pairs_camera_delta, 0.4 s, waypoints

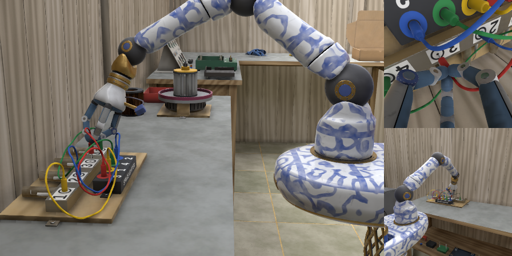R -255 28 1215, -39 92 -10, -65 -35 -67, 1, tips 0 -8 144, 8 3 144, -8 3 145. Base. Camera 441, 0 -97 -26

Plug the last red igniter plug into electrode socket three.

position x=-2 y=+8 z=+2 rotation rx=+0.0 ry=+0.0 rz=-0.1 grip=-1 thumb thumb_x=+0 thumb_y=+3 thumb_z=-2 index index_x=-9 index_y=-4 index_z=-5 middle middle_x=+9 middle_y=-3 middle_z=-5 | base forward=+0 left=+0 turn_left=+0.0
